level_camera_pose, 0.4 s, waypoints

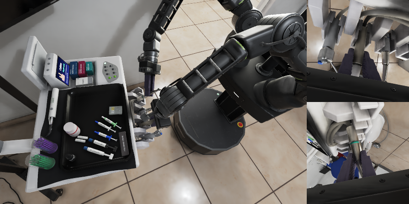R 36 592 374, 0 55 -83, 63 65 43, 16. L 61 636 252, -14 98 10, -25 -14 96, 20. Camera 1364, 8 87 49, 100 -10 0
R509648344500555417563565543016 L515659313486598510475486596020

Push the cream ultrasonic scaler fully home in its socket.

R511650343501556417564563544006 L514660313492599511474487596007
